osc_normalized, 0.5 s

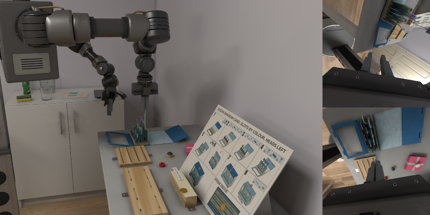R 500 -126 176, 0 0 -100, 98 -22 0, 2. L 425 139 100, -30 -77 -56, 4 -60 80, 24. Base. Camera -68 -1323 602, 46 84 -30, 88 -48 1

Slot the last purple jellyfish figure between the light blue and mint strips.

[0.054, 0.133, -0.328, 0.000, 0.000, 0.000, 1.00, -0.143, -0.388, -0.290, 0.000, 0.000, 0.000, 0.56, 0.000, 0.000, 0.000]
